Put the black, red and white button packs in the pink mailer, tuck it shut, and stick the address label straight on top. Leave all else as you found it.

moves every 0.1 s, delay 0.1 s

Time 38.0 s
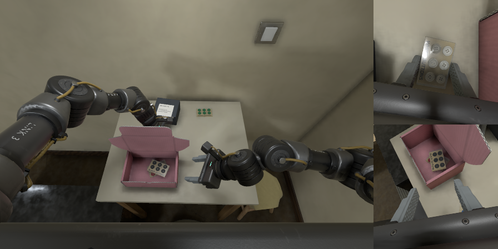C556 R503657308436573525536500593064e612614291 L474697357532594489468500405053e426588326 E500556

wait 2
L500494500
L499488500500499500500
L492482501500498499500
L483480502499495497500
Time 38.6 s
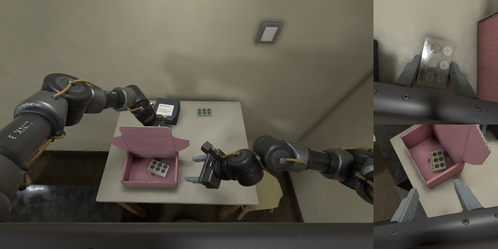C556 R503657308436573525536500593064e612614291 L474695358532594489469500405053e425586326 E500556

L470481504499492494500
L459486505498489492500
L451488507498486491500
L449490508498486491500
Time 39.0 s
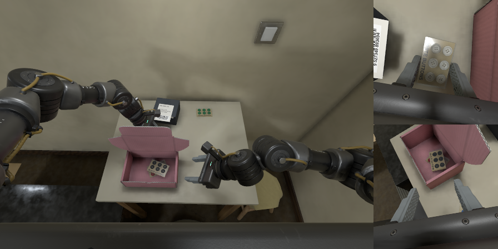C556 R503657308436573525536500593064e612614291 L462687359539592492480500402053e408581325 E500556

L449490508498486491500
L449490507497486491500
L450489508498486491500e466498480
L449490508498486491500e471498481
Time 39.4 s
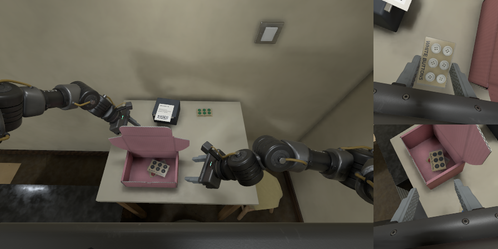C556 R503657308436573525536500593064e612614291 L441683363552585499501498400053e389581317 E500556

L449490508498485491500
L449490508498486491500
L451489506498486491500
L455490501498486492500
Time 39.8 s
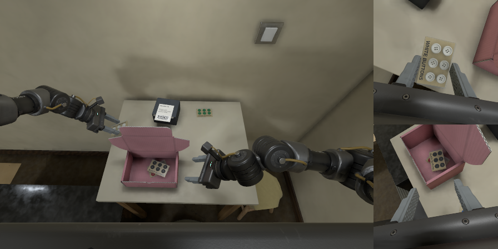C556 R503657308436573525536500593064e612614291 L419679367562578508521493402053e378582309 E500556

L467490486498488494500
L479491470497489496500
L491490456497490497500
L498490447497491498500
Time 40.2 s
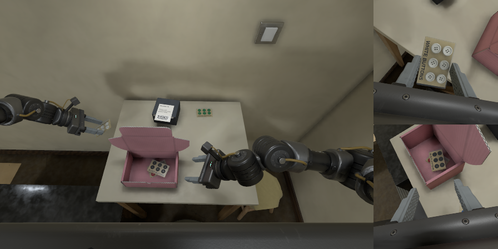C556 R503658308436573525536500593064e612614290 L404675361567573517538487408053e366581297 E500556

L502490444497492499500e465484451
L503490444497492499500e471483454
L504491444497492498500
L506492447497493499500
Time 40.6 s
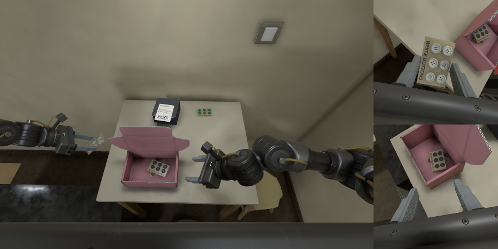C556 R503657308436573525536500593064e612614291 L404670339565573523550483415053e350575276 E500556

L514494456497494501500
L524497469498495503500
L537502484498496505500
L547505497499497507500
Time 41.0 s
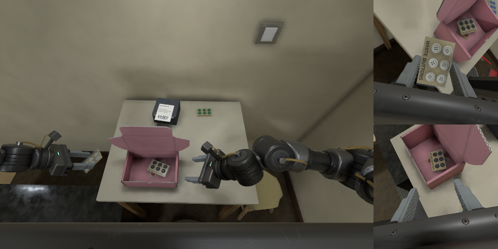C556 R503657308436573525536500593064e612614291 L410668320561574527558481421053e345571263 E500556

L552506503499497508500
L552506503499497508500e519521535
L553506502499497509500e524522541
L551506502499498509500e530524543
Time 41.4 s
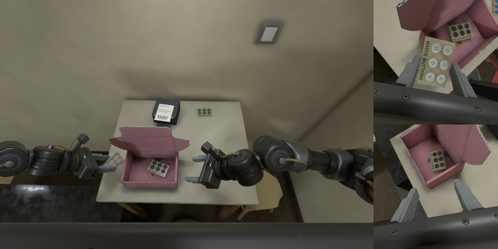C556 R503657308436573525536500593064e612614291 L430670319552581528564486424053e350578273 E500556

L552506503499498509500e536525546
L552505504500497509500e543523549
L550505503500497508500e550520549
L546505502499498508500
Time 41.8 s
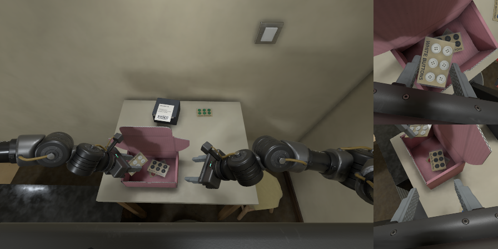C556 R503657308436573525536500593064e612614291 L452673320540587529568494427053e365588292 E500556

L535503502499498506500
L522501501500499504500
L510501500
hold
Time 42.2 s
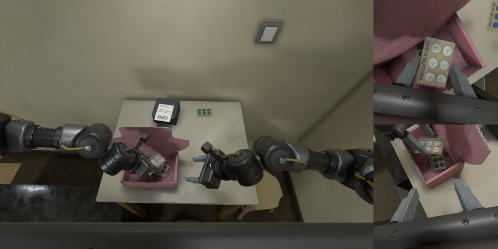C556 R503657308436573525536500593064e612614291 L467674321531590530570500428053e383593307 E500556

hold
hold
L500504501499500501500
L501510501
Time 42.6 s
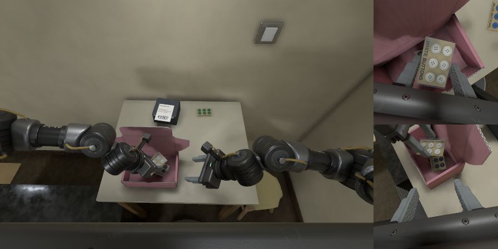C556 R503657308436573525536500593064e612614291 L468674321531590530570500428053e385593308 E500556

L500518502498499502500
L499524503497499503500
L499527503496500504500
L499526503497500503500e512507503
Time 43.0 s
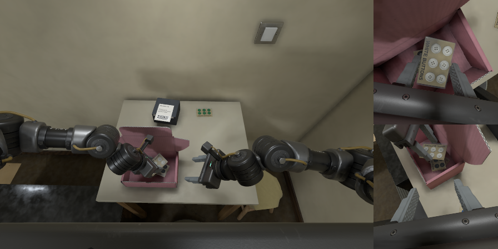C556 R503657308436573525536500593064e612614291 L468681322528592527570500429053e387597308 E500556

L499520503498500502500e509505502
L499512502498500502511e506505501
L500506500499500501500e504503500
Le501501500
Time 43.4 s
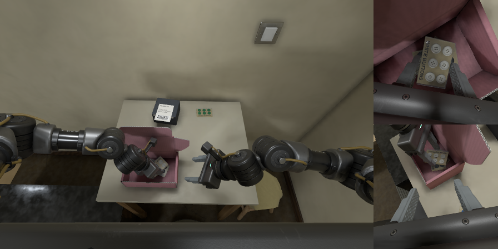C556 R503657308436573525536500593064e612614291 L468690323524594523570500429053e391599308 E500556

hold
hold
hold
L500493500501500499500
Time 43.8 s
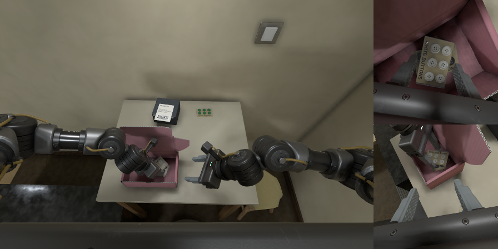C556 R503657308436573525536500593064e612614291 L468691323524594524570500429064e392600308 E500556

L500486501502500498500
L500474501503500497500
L500465501504500496500
L500460502504500496500
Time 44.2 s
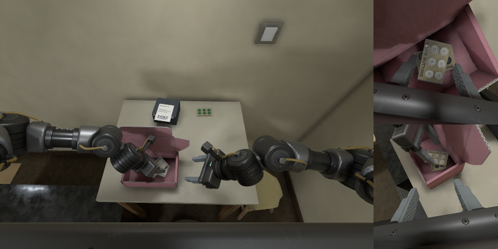C556 R503657308436573525536500593064e612614291 L468682323527592527570500429064e389597308 E500556

L500462501e493477509
L500470501501500499500e498479510
L501481501e500486508
L501492500
